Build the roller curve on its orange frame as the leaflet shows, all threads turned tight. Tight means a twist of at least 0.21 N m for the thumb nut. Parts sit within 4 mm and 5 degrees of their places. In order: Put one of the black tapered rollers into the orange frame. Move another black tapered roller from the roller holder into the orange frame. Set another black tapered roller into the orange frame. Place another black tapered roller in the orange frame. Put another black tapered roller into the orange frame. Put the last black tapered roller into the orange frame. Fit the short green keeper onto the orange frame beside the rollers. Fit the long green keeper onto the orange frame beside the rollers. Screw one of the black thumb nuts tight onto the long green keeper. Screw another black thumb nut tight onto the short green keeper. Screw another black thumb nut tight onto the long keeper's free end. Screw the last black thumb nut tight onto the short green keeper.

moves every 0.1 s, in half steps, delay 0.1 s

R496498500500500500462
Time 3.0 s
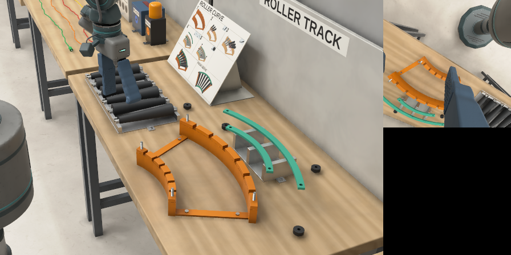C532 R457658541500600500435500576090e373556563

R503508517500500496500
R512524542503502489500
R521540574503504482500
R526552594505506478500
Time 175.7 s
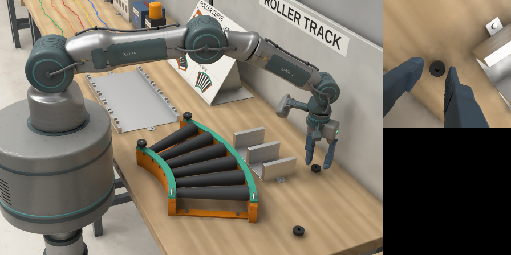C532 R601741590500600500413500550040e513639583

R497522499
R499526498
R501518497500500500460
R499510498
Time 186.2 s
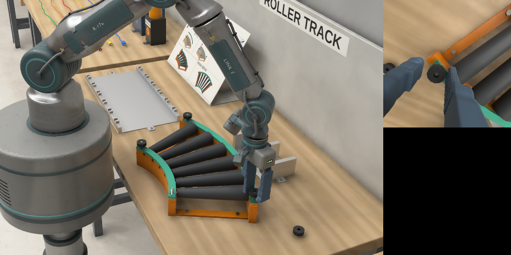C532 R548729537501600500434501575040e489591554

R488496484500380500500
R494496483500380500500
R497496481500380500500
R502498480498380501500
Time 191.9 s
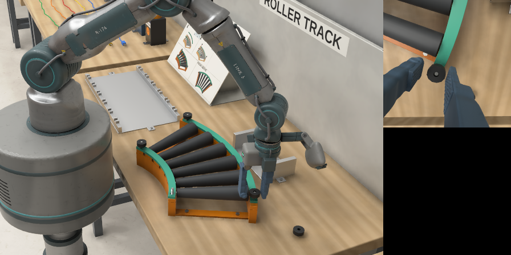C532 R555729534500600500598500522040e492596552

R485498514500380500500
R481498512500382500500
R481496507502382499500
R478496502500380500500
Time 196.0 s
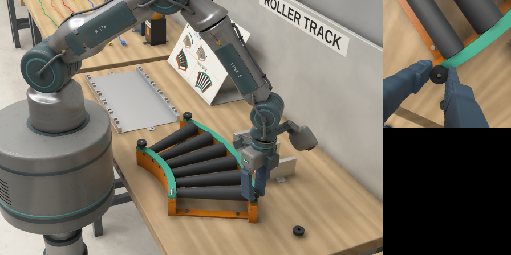C532 R553729536500600501582499557026e491595553

R498498485498620501500
R495498484498620501500
R491498486498620501500
R489498486498622501500
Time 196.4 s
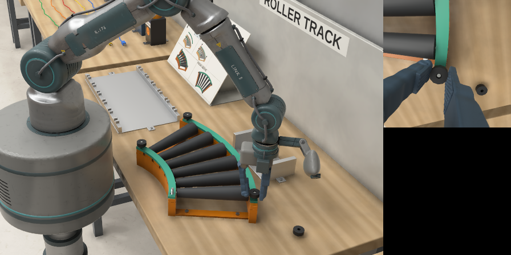C532 R554729533501600501596500473026e491595551

R486498490498622501500
R485498491498618501500
R484498493500608500500
R485498495501592502514
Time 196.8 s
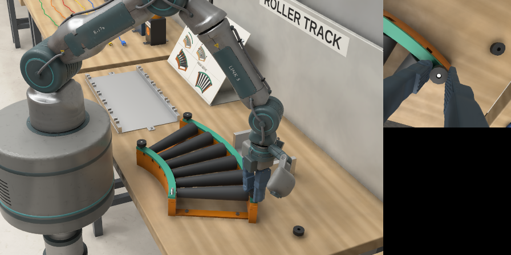C532 R552729531501600500541500409026e491595550

R489498497501556502500
hold
hold
R498496501
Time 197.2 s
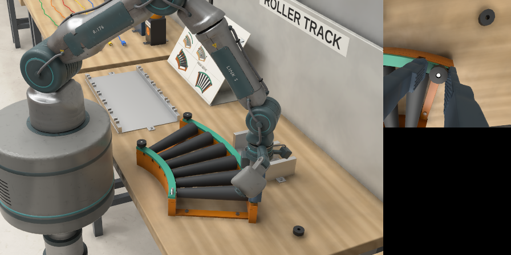C532 R550730530501600500498500400041e490594549

hold
hold
hold
R500496496500482500500
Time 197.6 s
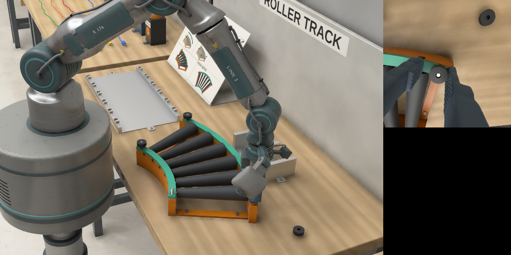C532 R551729530500600500498500400040e490594549

R505496492500458500500
R510496496500424500500
R514496503499396498500
R514496510499382498500
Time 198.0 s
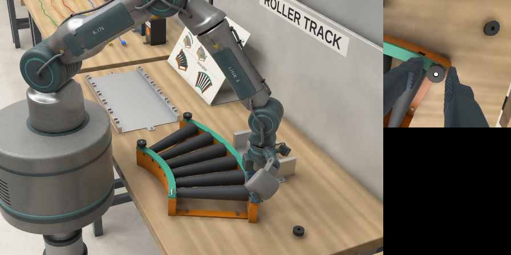C532 R552729529500600501528501404040e491595549

R511496514499380498500
R508496516500380500500
R503496517502380499500
R500498519502380499500
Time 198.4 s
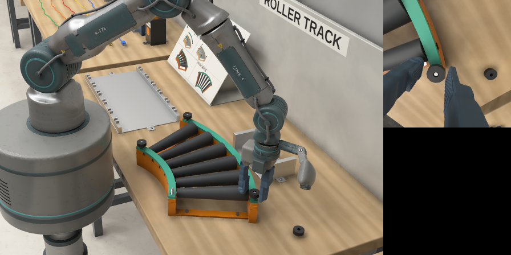C532 R555729532500600500591500458040e492596551

R496498519502380499500
R491496520500380500500
R487496517502382499500
R485496514502382499500
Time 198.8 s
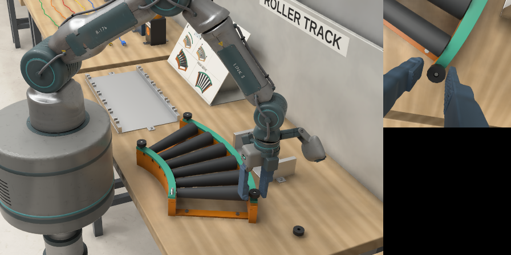C532 R555729535500600500590500543040e492595553

R482498509502380499500
R481498507500380500500
R479498504500380500500
R478496499500380500500
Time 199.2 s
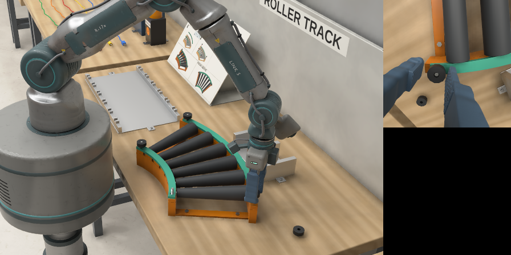C532 R552729538500600500526500597040e491593554

R478496495500380500500
R479496492500382500500
R482498490501382502500
R486498485501380502500
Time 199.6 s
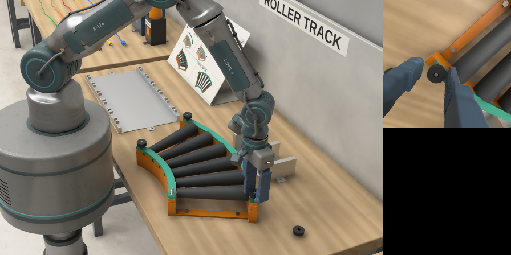C532 R548729537501600500443501582040e489591554

R489498483500380500500
R493496481500380500500
R496496482498380501500
R501496483497380499500
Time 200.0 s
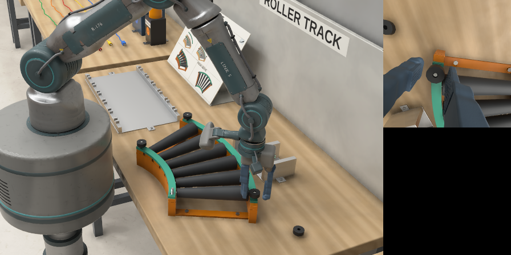C532 R546729534500600501400500510040e488591551

R505498485499386498500
R507500493500416500500
R509500499500452500460
R504498502500480500500
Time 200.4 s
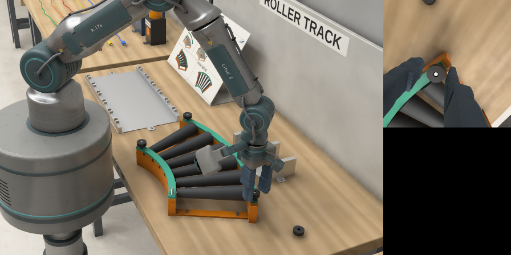C532 R547729531500600500422501437040e489592550

hold
hold
hold
R496498500499500498500
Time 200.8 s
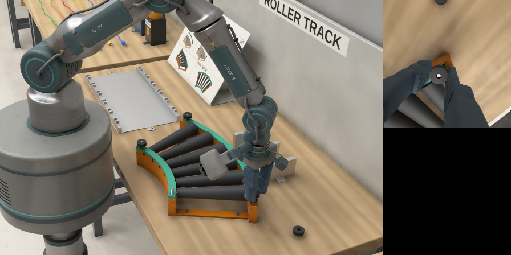C532 R548729531500600500428500431027e489593550

hold
hold
R492498503500538500500
R490498506500576500500
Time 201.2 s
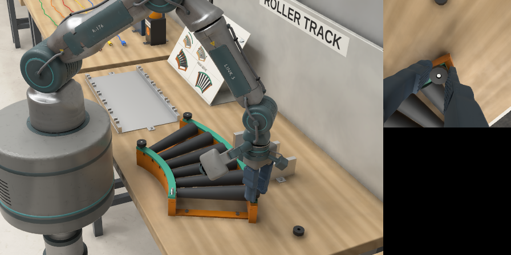C532 R548729531500600500428500430026e489593550

R490498511500604500500
R491498513502616499500
R495498515502620499500
R499496513502620499500
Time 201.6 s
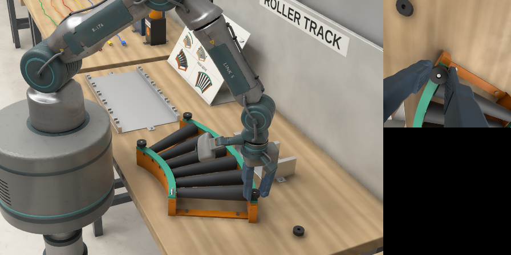C532 R547729533500600500400500490026e489592551

R501496513502622499500
R505496511499622498500
R506496510499622498500
R509496506501622497500
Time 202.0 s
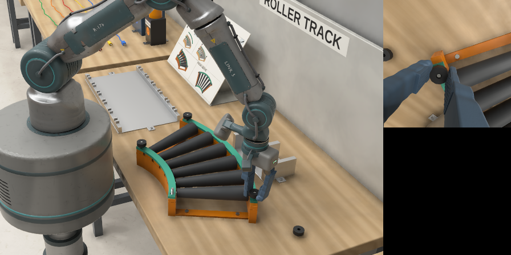C532 R548729536500600500429500570026e490592553

R509496504501620497500
R510496501499620498500
R511496498499622498500
R510496494499622498500
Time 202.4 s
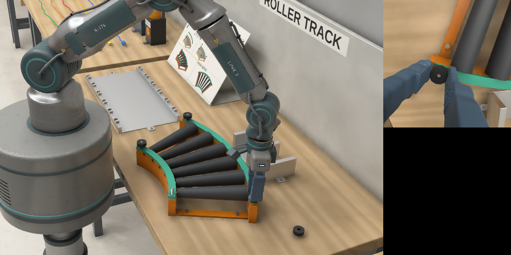C532 R551730537500600500508500600026e491593553

R509496492499622498500
R507496489497622499500
R504496488498620501500
R502496485498620501500
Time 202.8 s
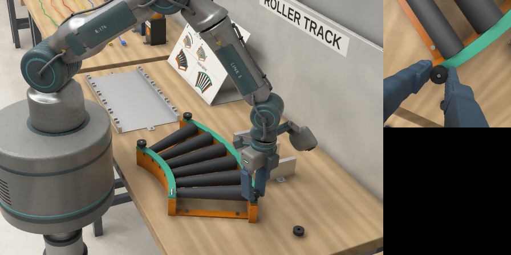C532 R553730536500600501583499556026e491595553

R498496485498620501500
R495496484498622501500
R491496486498622501500
R489496486498620501500
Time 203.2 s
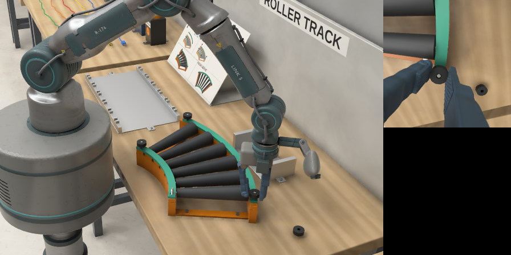C532 R554730533501600501596499473026e491595551

R485496488498620501500
R485496491498618501500
R484496493501608502500
R485496495501592502514
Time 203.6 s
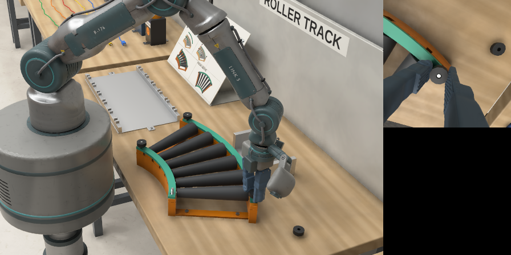C532 R552730531501600500541500409026e491595550

R489496497501556502500
hold
hold
hold
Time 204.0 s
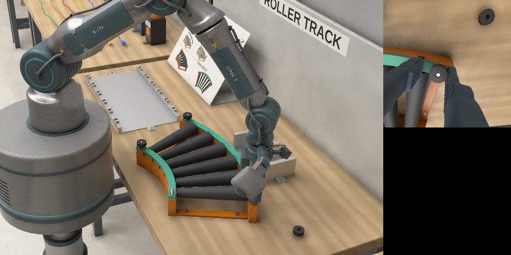C532 R550729530501600500498500400040e490594549

hold
hold
R500496496500482500500
R505494492500458500500
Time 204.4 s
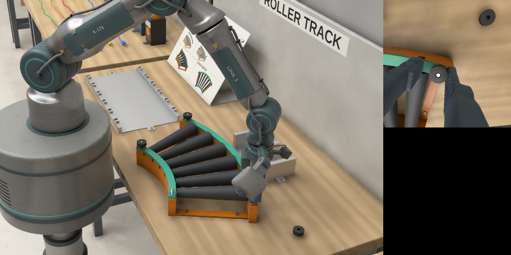C532 R550730530500600500498500400040e490594549

R510496496499424498500
R512496504499396498500
R512498511500382500500
R511496514500380500500
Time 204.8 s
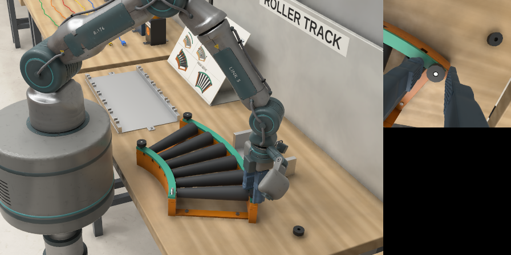C532 R553729529500600500547500412040e491595549

R510496515499380498500
R504496518501380497500
R500496519502380499500
R496496519500380500500
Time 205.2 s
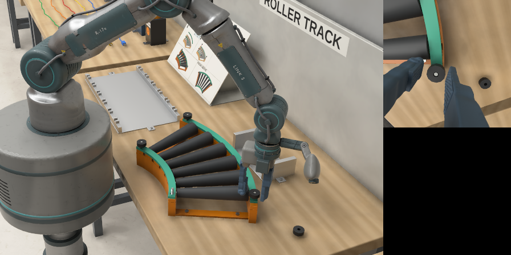C532 R555729533500600500598500479040e492596551

R492498517500380500500
R489498516502382499500
R485496514502382499500
R481496512500380500500
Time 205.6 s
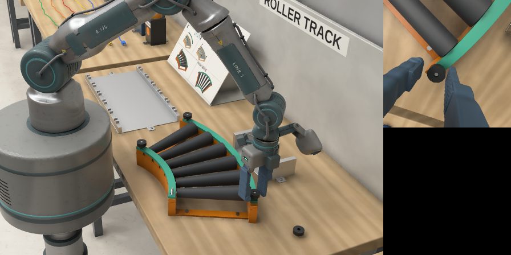C532 R554729536500600500579500561040e492595553

R479498508500380500500
R479498504501380502500
R478496499501380502500
R478496495500380500500
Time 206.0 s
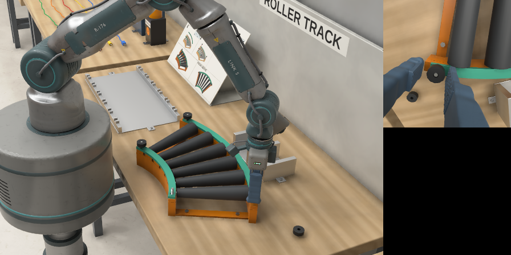C532 R551729538501600500504500600040e490593554

R480498491500382500500
R483498487500382500500
R486498485501380502500
R488496484501380502500
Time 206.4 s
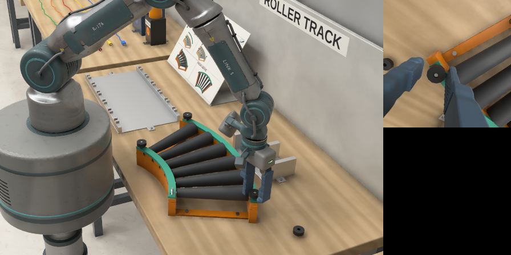C532 R547729536501600500427501568040e489591553

R492496484500380500500
R496496482499380498500
R503498482497380499500
R507498484498386501500
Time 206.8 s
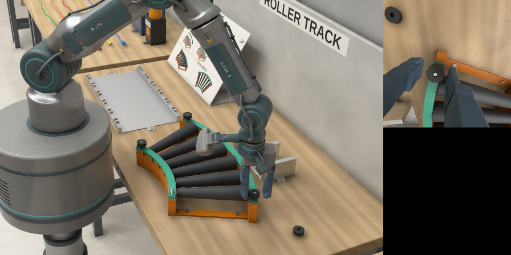C532 R546729533501600501401501488040e488591551

R507498493498416501500
R506500499500452500460
R504498502500480500500
hold
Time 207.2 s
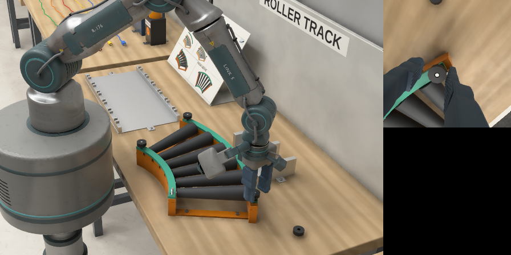C532 R548729531500600500426500432040e489593550

R497496499499500498500
hold
R496496500
R496496500
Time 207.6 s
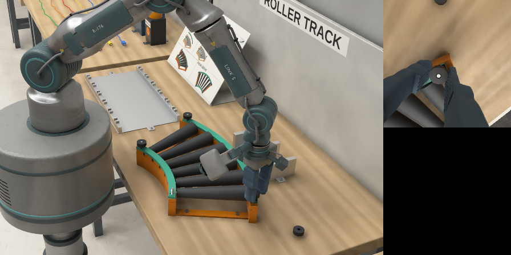C532 R548730531500600500428500430027e489593550

hold
hold
R493496504502536499500
R491496508502576499500
R490496511502604499500
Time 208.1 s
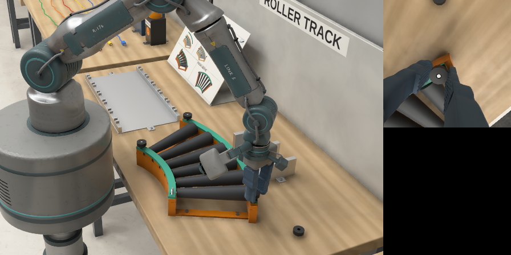C532 R548730531500600500422500437026e489593550

R491496513500614500500
R495496515500618500500
R500496514502620499500
R501496513501622497500
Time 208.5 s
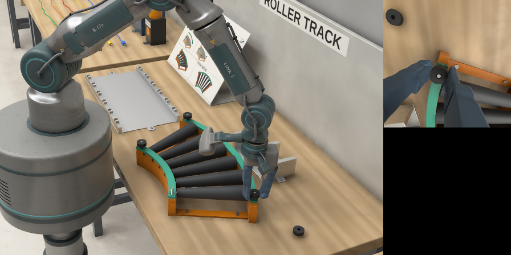C532 R547730534500600499401500512026e489592552

R505496511501622497500
R507496507501620497500
R509496504501620497500
R512496500499622498500
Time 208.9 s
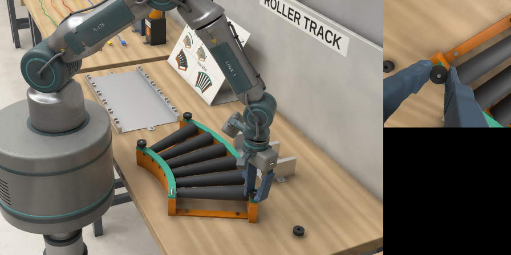C532 R549730536499600500445500584026e490593553

R511496498499622498500
R510496494499622498500
R509496492499620498500
R507496489497620499500
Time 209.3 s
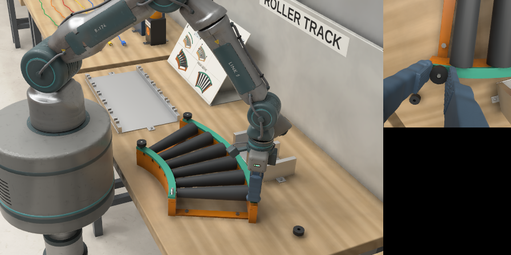C532 R551730537500600501530499595026e491594553

R504496488497622499500
R500496486497622499500
R498496485497624499500
R495496484498626501500
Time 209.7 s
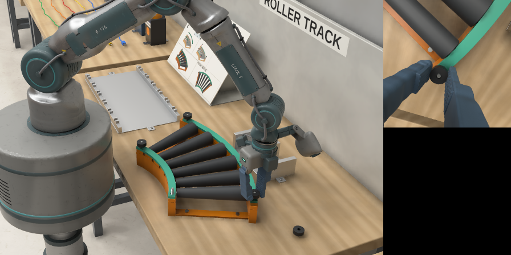C532 R554730535500600501592500540026e492595552

R492496484498626501500
R489496486498614501500
R488496489498596501500
R491496494498558501500
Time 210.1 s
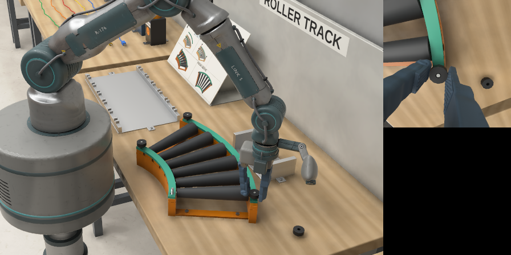C532 R554730532501600500590499457027e491595551

hold
R497496502501506502500
R497496502501504502500
hold
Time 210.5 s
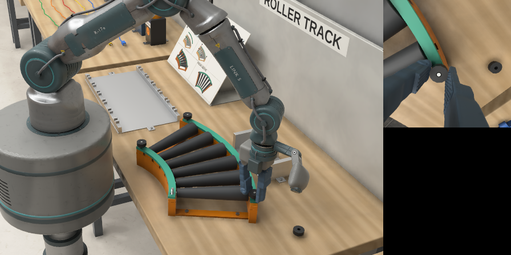C532 R553730531501600500577499437028e491595551

hold
R497496502501504502512
hold
hold
R497498502
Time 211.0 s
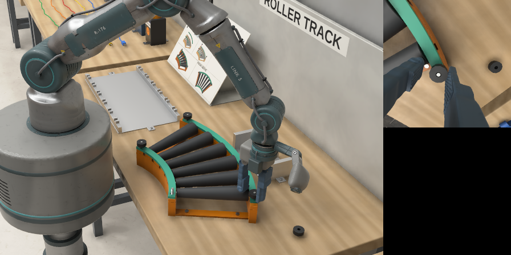C532 R553729531500600500577499436040e491595551

R497494502
R498480501500498500500
R502462499500494500500
R505450497502482499500
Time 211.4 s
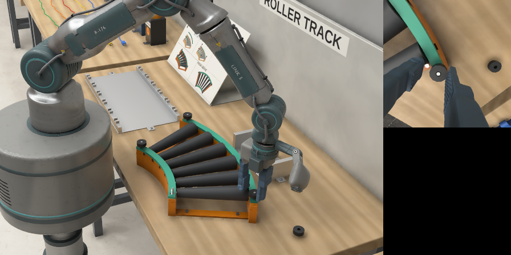C532 R553727531500600500577500436040e491595551

R510452494502466499503
R518468491500446500503
R524486490500428500503
R527498490500418500500
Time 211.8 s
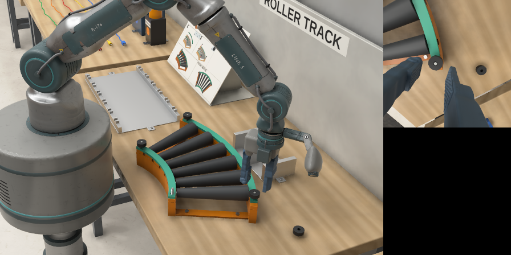C532 R556720530500600500592500462043e489592551

R529502489500414500500
R527502490500412500500
R527504490502410499500
R529502489502412499500
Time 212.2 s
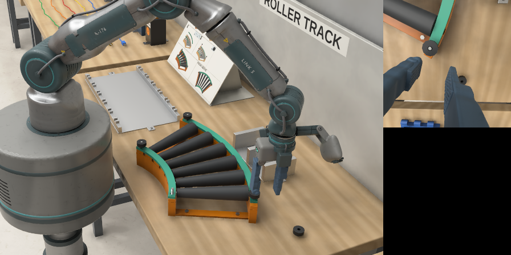C532 R563721528499600500597501523043e492596550

R529504489502412499500
R529504489502412499500
R527504490502412499500
R528502487501412497500
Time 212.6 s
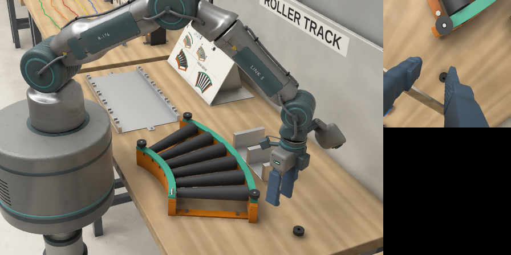C532 R570722525499600500564500577043e495602549

R528504487499412498500
R526504488499414498500
R525510491500420500500
R519522493502438499500
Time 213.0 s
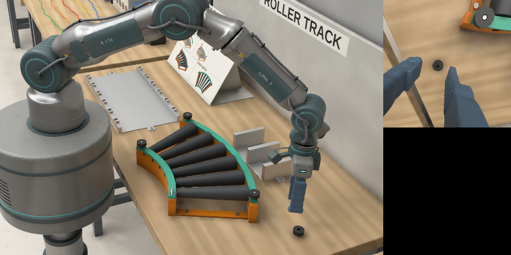C532 R576723523500600500506500600043e499608548

R511540495502456499500
R505554497499476498500
R500560500499490498500
R498556501
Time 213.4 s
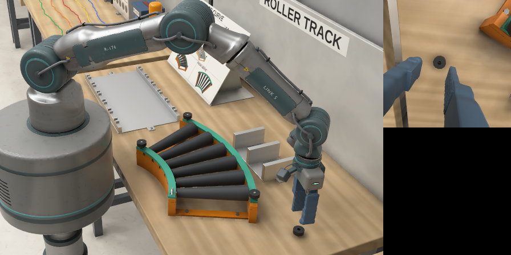C532 R579733522500600500478500598043e502616546

R496544500
R496524500
hold
hold
